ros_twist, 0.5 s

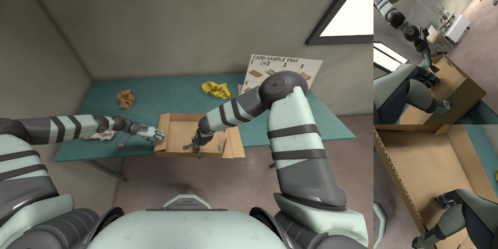R 403 -52 831, -36 -9 -93, 90 22 -37, 81, tips 13 -12 102, 17 86 105, 3 86 104, -11 83 102. L 429 156 884, 0 -33 -94, 3 94 -33, 46, tips 13 -8 105, 17 -64 105, 3 -69 105, -10 -71 102. Base. Head 0 55. Camera 122 2 1467, 57 0 -82, 0 -100 0

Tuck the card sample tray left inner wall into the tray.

right_twist: {linear: {x: 0.000, y: 0.000, z: 0.000}, angular: {x: 0.00, y: 0.00, z: 0.00}}
right_gripper: {position: 0.070}
right_thumb: {thumb_x: 0.000, thumb_y: 0.000, thumb_z: 0.000}
right_index: {index_x: 0.000, index_y: 0.000, index_z: 0.000}
right_middle: {middle_x: 0.000, middle_y: 0.000, middle_z: 0.000}
right_ring: {ring_x: 0.000, ring_y: 0.000, ring_z: 0.000}
left_twist: {linear: {x: 0.016, y: -0.024, z: -0.027}, angular: {x: -0.09, y: 0.02, z: -0.01}}
left_gripper: {position: 0.051}
left_thumb: {thumb_x: 0.000, thumb_y: 0.000, thumb_z: 0.000}
left_index: {index_x: 0.000, index_y: 0.001, index_z: 0.000}
left_middle: {middle_x: 0.000, middle_y: -0.002, middle_z: -0.001}
left_ring: {ring_x: 0.000, ring_y: 0.000, ring_z: 0.000}
cmd_vel: {linear: {x: 0.000, y: 0.000}, angular: {z: 0.000}}
head: {pan: 0.00, tilt: 0.00}
